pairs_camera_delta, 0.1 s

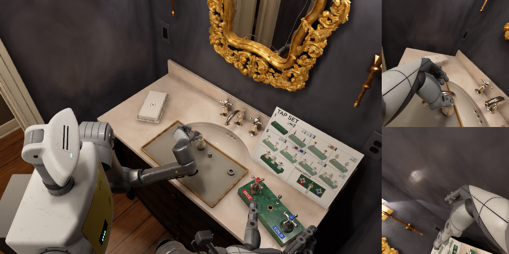R 185 189 637, 51 -54 67, 86 39 -33, 104, tips 9 -10 133, 25 112 135, 7 113 135, -11 113 131. L 10 29 1479, 56 -3 83, 73 50 -47, 42, tips 14 -22 134, 24 -80 135, 6 -79 136, -12 -80 132. Base. Camera 1288, -1 -67 -74

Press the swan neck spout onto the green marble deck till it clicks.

R: position x=+0 y=+0 z=+0 | L: position x=+9 y=+4 z=+16 rotation rx=+1.0 ry=-0.2 rz=-0.3 grip=-1 thumb thumb_x=+0 thumb_y=+0 thumb_z=+0 middle middle_x=+0 middle_y=-1 middle_z=+0 ring ring_x=+0 ring_y=+0 ring_z=+0
